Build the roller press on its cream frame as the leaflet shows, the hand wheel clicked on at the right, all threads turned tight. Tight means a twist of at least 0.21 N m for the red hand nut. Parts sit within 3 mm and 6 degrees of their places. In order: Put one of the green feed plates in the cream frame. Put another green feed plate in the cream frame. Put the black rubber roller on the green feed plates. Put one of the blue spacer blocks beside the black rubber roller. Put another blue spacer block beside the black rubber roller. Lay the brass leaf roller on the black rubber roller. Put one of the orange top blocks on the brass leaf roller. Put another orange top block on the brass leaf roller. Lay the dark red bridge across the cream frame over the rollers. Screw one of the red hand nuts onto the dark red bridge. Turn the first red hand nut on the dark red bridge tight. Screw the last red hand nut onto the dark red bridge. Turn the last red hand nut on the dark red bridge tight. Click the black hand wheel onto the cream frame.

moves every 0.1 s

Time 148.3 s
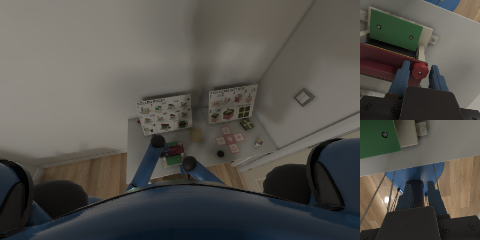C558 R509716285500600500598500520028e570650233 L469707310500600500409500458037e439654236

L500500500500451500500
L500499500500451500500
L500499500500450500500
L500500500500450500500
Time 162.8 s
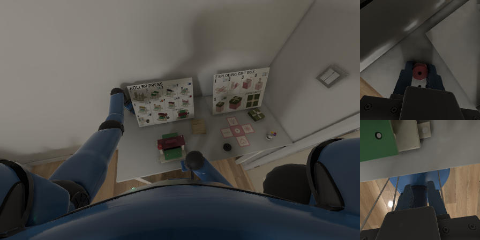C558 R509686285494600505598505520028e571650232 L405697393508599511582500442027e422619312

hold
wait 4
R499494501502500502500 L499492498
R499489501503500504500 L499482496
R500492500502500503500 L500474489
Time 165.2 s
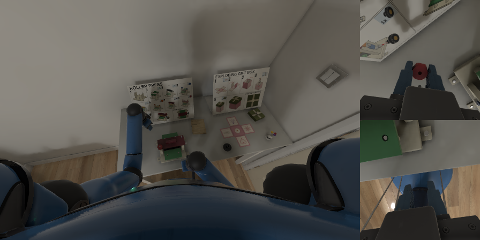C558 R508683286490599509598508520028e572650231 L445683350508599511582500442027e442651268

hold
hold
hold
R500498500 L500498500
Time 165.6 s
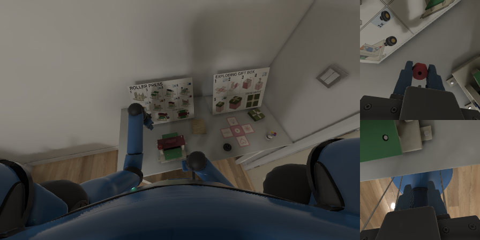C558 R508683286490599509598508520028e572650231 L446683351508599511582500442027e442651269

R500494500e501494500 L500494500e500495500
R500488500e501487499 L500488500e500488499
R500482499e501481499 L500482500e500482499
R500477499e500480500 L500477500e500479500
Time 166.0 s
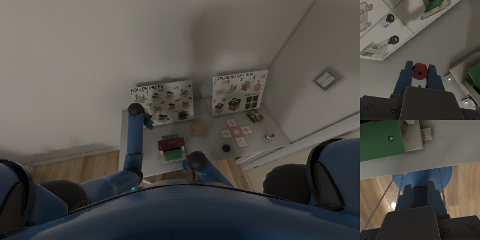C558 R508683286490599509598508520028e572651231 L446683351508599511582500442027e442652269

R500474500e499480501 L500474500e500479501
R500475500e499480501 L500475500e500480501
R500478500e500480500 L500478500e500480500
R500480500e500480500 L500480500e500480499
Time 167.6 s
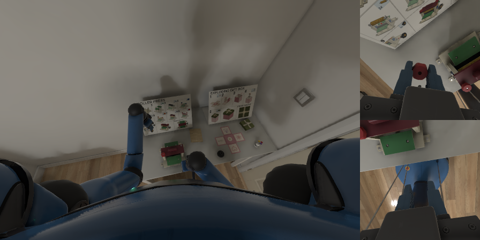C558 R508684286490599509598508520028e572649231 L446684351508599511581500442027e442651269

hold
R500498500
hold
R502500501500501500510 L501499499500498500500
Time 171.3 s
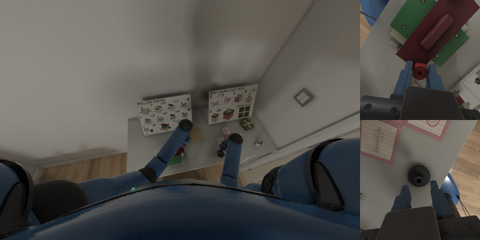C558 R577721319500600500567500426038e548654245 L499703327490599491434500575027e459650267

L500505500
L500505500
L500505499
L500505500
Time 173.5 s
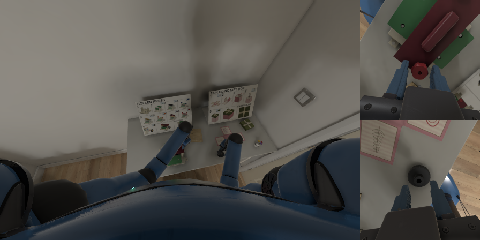C558 R577721319500600500567500426038e548654245 L499707326492599493434500575040e458650266

L500500500506499494500
L499500500506499494500
L499500501504499495500
hold
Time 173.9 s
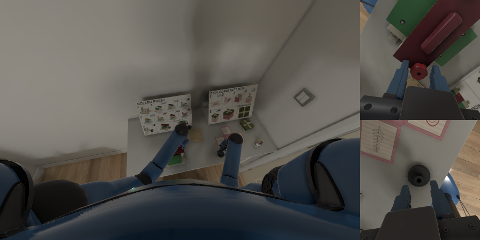C558 R577721319500600500567500426038e548654245 L499707327500600500433500574040e455652261

hold
L501500500500500500460
hold
hold
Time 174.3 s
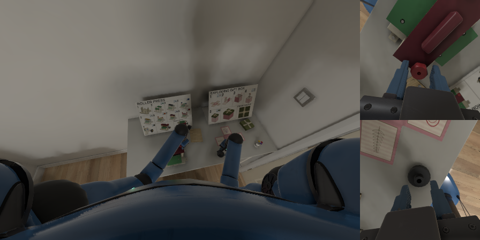C558 R577721319500600500567500426038e548654245 L499707327500600500433500574033e454652261

hold
hold
hold
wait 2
L499499500500523500500
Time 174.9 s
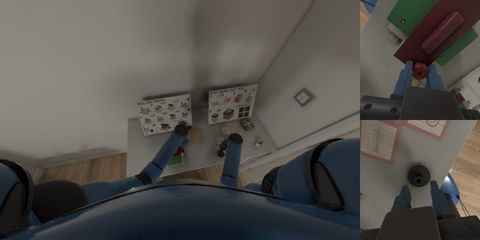C558 R577721319500600500567500426038e548654245 L500707327500600500433500574027e454652261

L499499500500547500500
L499499500500555500500
L499499500500555500500
L499499500500555500500
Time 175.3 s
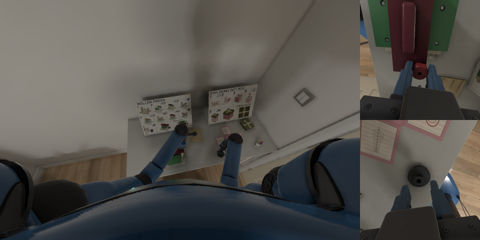C558 R577721319500600500567500426038e548654245 L500707327500600500503500600027e454652261

L499499501500555500500
L499499501500555500500
L499499501500555500500
L499499501500555500500
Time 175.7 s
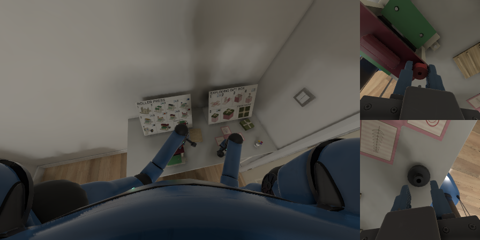C558 R577721319500600500567500426038e548654245 L500707327500600500576500565027e454652261

L499499501500555500500
L499499501500555500500
L499499501500555500500
L499499501500555500500
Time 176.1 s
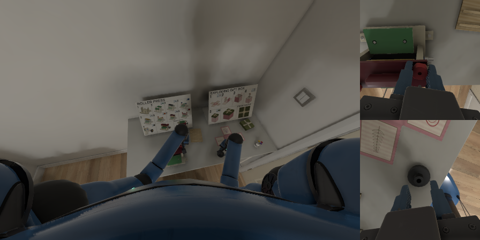C558 R577721319500600500567500426038e548654245 L499707327500600500599500488027e454652261

L499499501500555500500
L500499501500555500500
L500499501500555500500
L500499501500555500500
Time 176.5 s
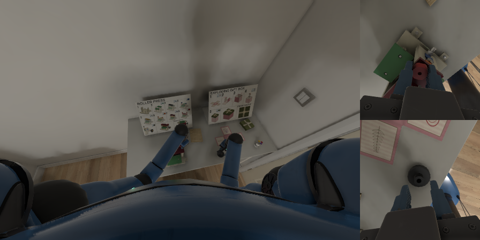C558 R577721319500600500567500426038e548654245 L499707327500600500558500418027e454652261

L500499501500555500500
L500499501500554500500
L500499501500554500500
L500499501500555500500
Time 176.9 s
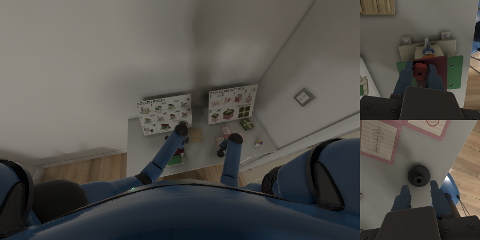C558 R577721319500600500567500426038e548654245 L499707327500600500478500402027e454652261

L500499500500555500500
L500499500500554500500
L500499500500554500500
L500499500500555500500
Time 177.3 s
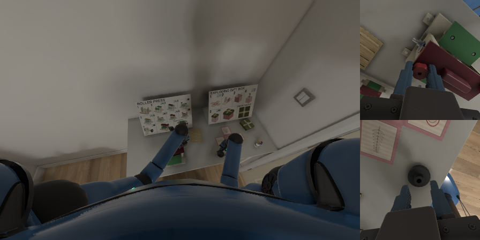C558 R577721319500600500567500426038e548654245 L499707327500600500413500451027e454652261

L500499500500555500500
L500499500500554500500
L499499500500550500510
L499499500500531500500
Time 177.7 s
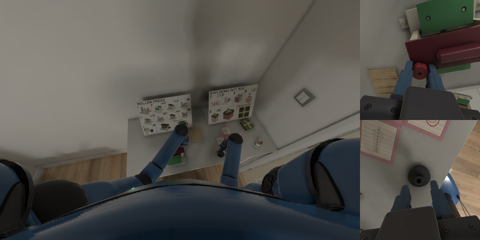C558 R577721319500600500567500426038e548654245 L500707327500600500404500529027e454652261

L499499500500511500500
hold
L500500499500496500500
L500500499500477500500
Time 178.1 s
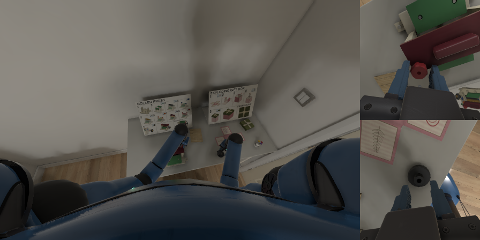C558 R577721319500600500567500426038e548654245 L500707327500600500407500537037e454652261

L500500500500456500500
L500500500500447500500
L500500500500446500500
L500500500500446500500
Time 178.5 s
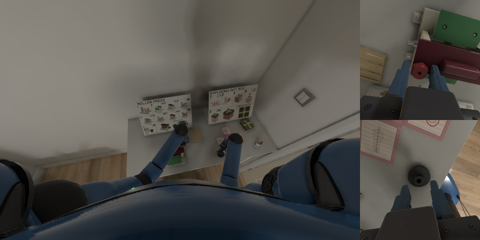C558 R577721319500600500567500426038e548654245 L499707327500600500407500464037e454652261

L500500500500445500500
L500500500500445500500
L500500500500446500500
L500499500500446500500
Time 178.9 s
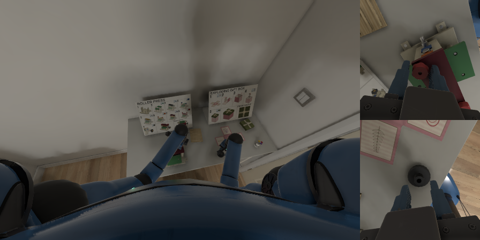C558 R577721319500600500567500426038e548654245 L499707327500600500464500407037e454652261

L500499500500446500500
L500500500500445500500
L500500499500445500500
L500500499500446500500
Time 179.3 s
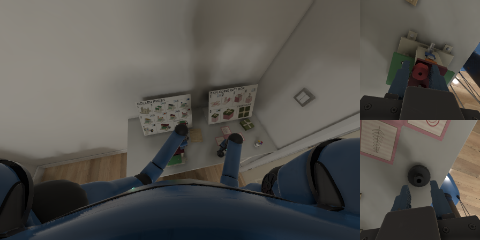C558 R577721319500600500567500426038e548654245 L499707327500600500545500411037e454652261

L500500500500446500500
L500500500500446500500
L500499500500446499500
L500499500500445499500
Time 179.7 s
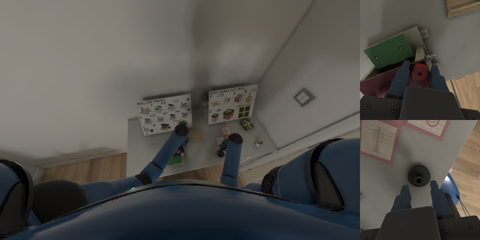C558 R577721319500600500567500426038e548654245 L500707327500600500596500473037e454652261

L499500500500445500500
L500500500500446500500
L500500500500446500500
L500500500500445500500
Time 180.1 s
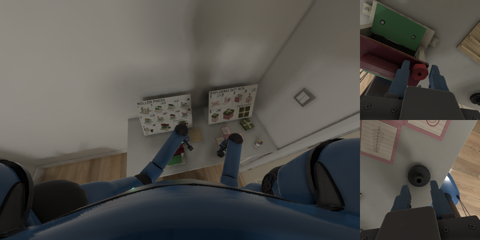C558 R577721319500600500567500426038e548654245 L499707327500600500584500554037e454652261

L500500500500445500500
L500499500500446500500
L500499499500446500500
L500500500501446500500
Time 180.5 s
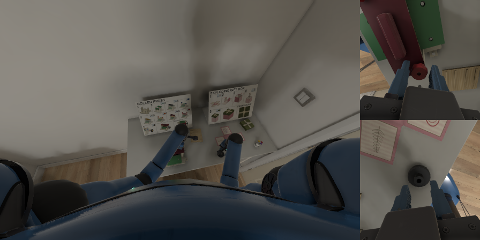C558 R577721319500600500567500426038e548654245 L499707327500600500517500599037e454652261

L500500500501446500500
L500500500500446499500
L500500500500449499500
L500500500500468500500
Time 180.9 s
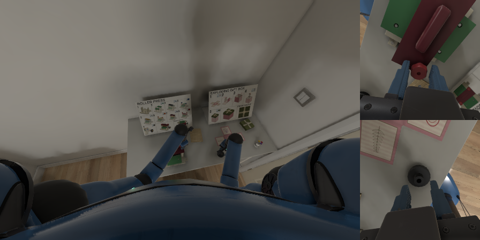C558 R577721319500600500567500426038e548654245 L499707327500600500440500580037e454652261

hold
L500499499500499500500
L500499499500500500463
L500500500
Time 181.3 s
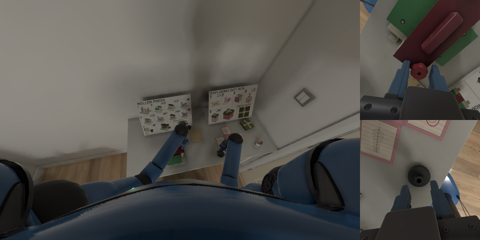C558 R577721319500600500567500426038e548654245 L499707327500600500433500574037e454652261

hold
hold
hold
hold
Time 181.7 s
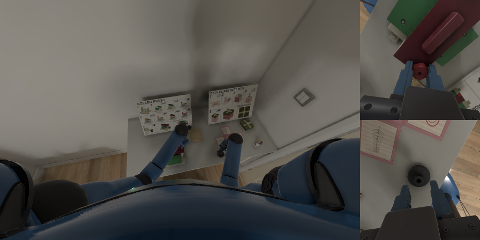C558 R577721319500600500567500426038e548654245 L499707327500600500433500574027e454652261

hold
hold
L499500500500523500500
L499500500500546500500
L499500500500554500500
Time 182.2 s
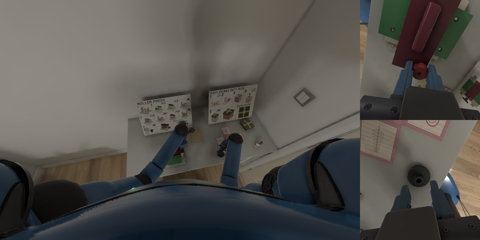C558 R577721319500600500567500426038e548654245 L499707327500600500471500596027e454652261

L499500500500555500500
L499500501500555500500
L499500501500555500500
L499500501501556500500
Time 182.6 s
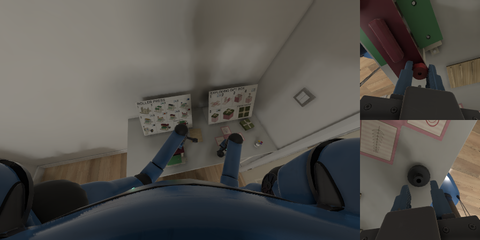C558 R577721319500600500567500426038e548654245 L499707327500600500551500586027e454652261

L499500501500555500500
L499500501500555500500
L499500501501555500500
L499500501501555500500
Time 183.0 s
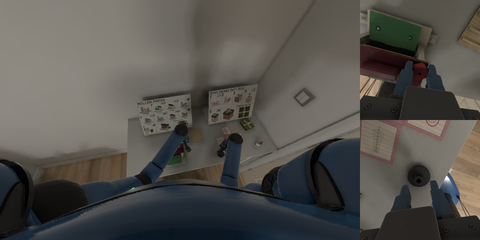C558 R577721319500600500567500426038e548654245 L499707327500600500598500520027e454652261

L499500501500555500500
L499500501500555500500
L499500501501555500500
L499500501500555500500
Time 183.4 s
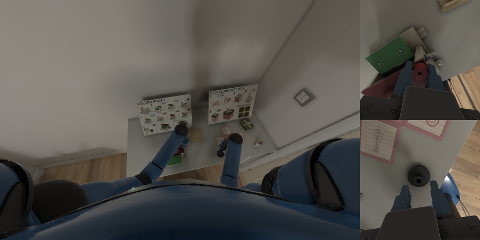C558 R577721319500600500567500426038e548654245 L499707327500600500580500440027e454652261

L499500501500555500500
L499500501500555500500
L499500501500555500500
L500500501500555500500
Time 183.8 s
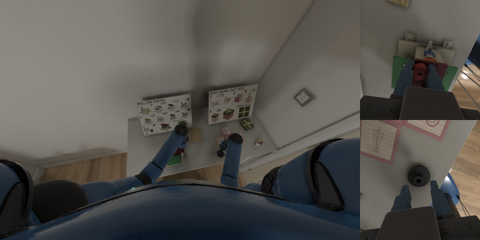C558 R577721319500600500567500426038e548654245 L499707327500600500510500400027e454652261

L500500501500555500500
L499500501500555500500
L499500501500555500500
L499500500500555500500
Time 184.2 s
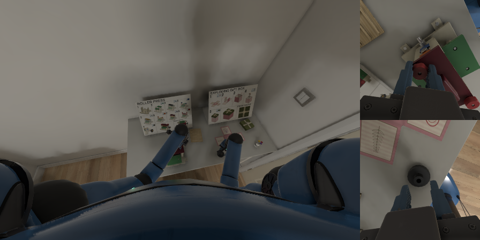C558 R577721319500600500567500426038e548654245 L499707327500600500433500426027e454652261

L499500500500555500500
L499500500500555500500
L499500500500554500500
L499500500500554500500
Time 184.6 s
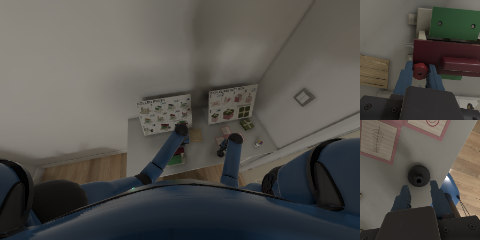C558 R577721319500600500567500426038e548654245 L499707327500600500400500500027e454652261

L499500500500551500510
L499500500500532500500
hold
hold
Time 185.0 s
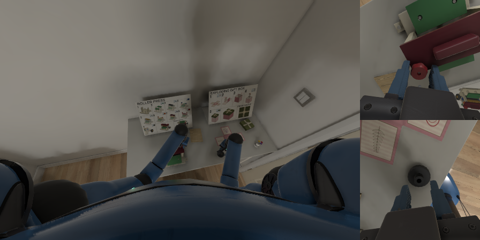C558 R577721319500600500567500426038e548654245 L499707327500600500408500538037e454652261

L500499500500496500500
L501499500500477500500
L501500500500456500500
L500500500500447500500
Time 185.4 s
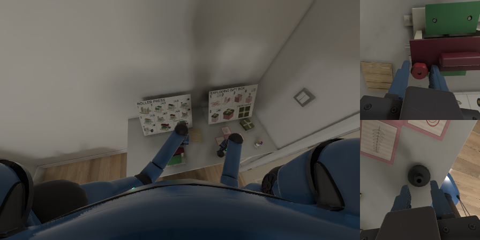C558 R577721319500600500567500426038e548654245 L499707327500600500400500494037e454652261

L500500500500446500500
L500500500500446500500
L500500500500446500500
L500499500500446500500
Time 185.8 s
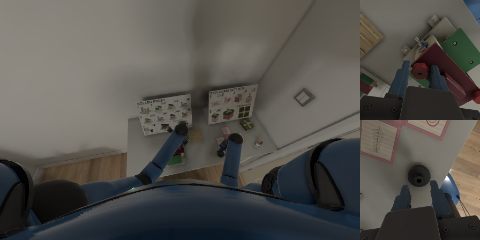C558 R577721319500600500567500426038e548654245 L500707327500600500437500422037e454652261

L500499499500446500500
L500500499500446500500
L500500500500446500500
L500500500500445500500
